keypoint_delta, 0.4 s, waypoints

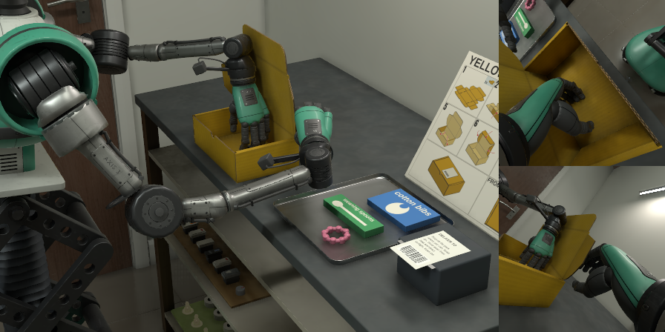R 89 745 1639, -2 54 84, -1 -84 54, 27, tips 15 26 125, 21 67 125, 4 68 126, -13 69 122, -28 70 109. L -52 832 1792, -17 92 36, -39 -39 83, 51, tips 15 -12 125, 21 -76 125, 4 -79 124, -12 -83 122, -27 -84 109. Base. Camera 1679, -2 45 89, 100 3 0

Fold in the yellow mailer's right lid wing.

R420493519548499495561499493t500500500i500500501m500500500l500500500 L500508503493494510501504495t500500500i500487501m499493502r500500500l500500500 B500500500
